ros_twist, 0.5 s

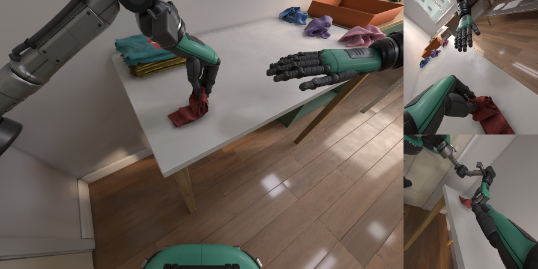R 536 -246 852, 9 37 -92, 6 92 37, 29, tips 56 104 74, 27 143 97, 4 153 102, -18 145 98, -40 123 85. L 554 -2 854, -1 1 -100, -39 92 1, 0, tips 16 -38 126, 22 -55 127, 1 -50 127, -12 -47 122, -28 -49 109. Base. Head 0 32. Camera 245 0 1087, 59 0 -80, 0 -100 0

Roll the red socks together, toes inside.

right_twist: {linear: {x: 0.000, y: 0.000, z: 0.000}, angular: {x: 0.00, y: 0.00, z: 0.00}}
right_gripper: {position: 0.029}
right_thumb: {thumb_x: 0.000, thumb_y: 0.000, thumb_z: 0.000}
right_index: {index_x: 0.000, index_y: 0.000, index_z: 0.000}
right_middle: {middle_x: 0.000, middle_y: 0.000, middle_z: 0.000}
right_ring: {ring_x: 0.000, ring_y: 0.000, ring_z: 0.000}
right_little: {little_x: 0.000, little_y: 0.000, little_z: 0.000}
left_twist: {linear: {x: -0.007, y: 0.012, z: 0.021}, angular: {x: -0.45, y: -0.19, z: 0.05}}
left_gripper: {position: 0.000}
left_thumb: {thumb_x: 0.000, thumb_y: 0.000, thumb_z: 0.000}
left_index: {index_x: 0.000, index_y: 0.000, index_z: 0.000}
left_middle: {middle_x: 0.000, middle_y: 0.000, middle_z: 0.000}
left_ring: {ring_x: 0.000, ring_y: 0.000, ring_z: 0.000}
left_little: {little_x: 0.000, little_y: 0.000, little_z: 0.000}
cmd_vel: {linear: {x: 0.000, y: 0.000}, angular: {z: 0.000}}
head: {pan: 0.00, tilt: 0.00}
